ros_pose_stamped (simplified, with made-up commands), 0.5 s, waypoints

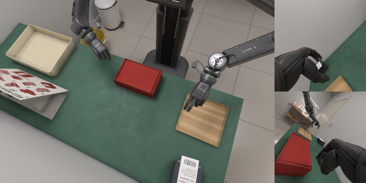R 410 -182 178, 17 37 -91, 37 83 41, 0, tips 17 37 68, 15 41 105, 5 37 62, -9 34 56, -19 33 50. L 488 263 176, 47 -7 -88, -87 15 -48, 54, tips 12 -8 104, 20 -74 105, 5 -75 105, -8 -34 56, -18 -32 51. Base. Camera 734 192 869, -29 -22 -93, -40 91 -9
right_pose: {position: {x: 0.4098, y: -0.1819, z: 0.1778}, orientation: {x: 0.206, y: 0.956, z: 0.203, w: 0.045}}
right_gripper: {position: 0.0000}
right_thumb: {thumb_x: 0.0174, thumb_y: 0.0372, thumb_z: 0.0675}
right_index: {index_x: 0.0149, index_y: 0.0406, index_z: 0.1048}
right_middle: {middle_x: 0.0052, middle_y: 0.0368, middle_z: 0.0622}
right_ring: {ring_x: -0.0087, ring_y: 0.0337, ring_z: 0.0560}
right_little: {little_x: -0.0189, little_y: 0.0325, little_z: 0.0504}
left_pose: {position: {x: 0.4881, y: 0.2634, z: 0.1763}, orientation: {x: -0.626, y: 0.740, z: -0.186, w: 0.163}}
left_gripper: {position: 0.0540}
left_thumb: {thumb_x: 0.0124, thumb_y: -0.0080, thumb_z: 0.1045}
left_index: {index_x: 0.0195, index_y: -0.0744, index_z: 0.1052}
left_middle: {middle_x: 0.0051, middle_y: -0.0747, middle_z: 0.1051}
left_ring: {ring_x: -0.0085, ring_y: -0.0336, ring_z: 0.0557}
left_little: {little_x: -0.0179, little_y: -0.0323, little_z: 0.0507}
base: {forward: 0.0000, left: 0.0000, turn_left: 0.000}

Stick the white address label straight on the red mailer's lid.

right_pose: {position: {x: 0.4095, y: -0.1821, z: 0.1779}, orientation: {x: 0.205, y: 0.956, z: 0.203, w: 0.046}}
right_thumb: {thumb_x: 0.0178, thumb_y: 0.0368, thumb_z: 0.0681}
right_index: {index_x: 0.0149, index_y: 0.0405, index_z: 0.1050}
right_middle: {middle_x: 0.0052, middle_y: 0.0364, middle_z: 0.0622}
right_ring: {ring_x: -0.0083, ring_y: 0.0338, ring_z: 0.0561}
right_little: {little_x: -0.0188, little_y: 0.0325, little_z: 0.0503}
left_pose: {position: {x: 0.6041, y: 0.3228, z: 0.1850}, orientation: {x: -0.667, y: 0.680, z: -0.214, w: 0.217}}
left_gripper: {position: 0.0278}
left_thumb: {thumb_x: 0.0126, thumb_y: -0.0189, thumb_z: 0.1045}
left_index: {index_x: 0.0195, index_y: -0.0589, index_z: 0.1054}
left_middle: {middle_x: 0.0051, middle_y: -0.0584, middle_z: 0.1052}
left_ring: {ring_x: -0.0085, ring_y: -0.0337, ring_z: 0.0556}
left_little: {little_x: -0.0182, little_y: -0.0323, little_z: 0.0511}
base: {forward: 0.0002, left: 0.0002, turn_left: 0.000}
